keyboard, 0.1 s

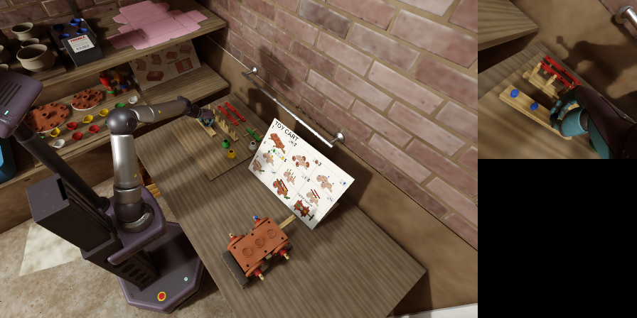R -181 1009 969, 0 100 0, 81 0 59, 5, tips 15 37 124, 24 58 125, 6 57 125, -10 41 58, -22 41 53. Base. Camera 1865, 0 81 59, 100 1 0

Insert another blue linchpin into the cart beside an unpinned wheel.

> d3 r13 s6 x5
